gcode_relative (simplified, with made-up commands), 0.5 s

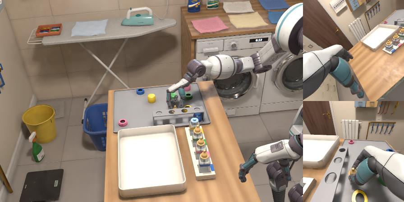R 548 -462 49, 24 44 -87, 87 -48 0, 10, tips 22 37 153, 23 80 155, 9 54 86. L 599 353 352, 1 0 -100, -87 50 0, 119, tips 21 14 152, 30 -130 154, 6 -130 154. Base. Camera 1194 942 1268, -27 -75 -60, -92 38 -6

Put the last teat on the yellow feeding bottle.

T1 G91 G1 X-1.2 Y19.7 Z64.0 A0.0 B-0.2 C3.7 S0.0
T1 M100 (thumb) -0.1 1.1 -0.2
T1 M100 (index) 0.7 -1.1 -0.2
